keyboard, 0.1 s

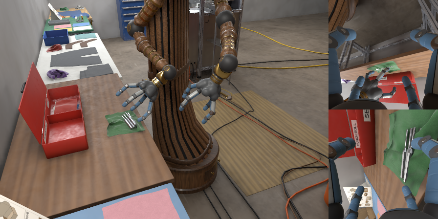R -209 645 1139, -78 53 -35, 63 60 -49, 162, tips 0 -91 179, 92 0 179, 0 90 179, -91 0 179. L 133 626 1071, -50 86 9, 47 36 -81, 160, tips 0 89 179, 90 0 179, 0 -90 179, -90 0 179. Base. Camera 1599, -2 51 86, 100 3 0

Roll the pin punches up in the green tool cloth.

R> f1 l1 x12 thumb 0 1 0 index -1 0 0 middle 0 -2 0 ring 2 0 0 L> x1
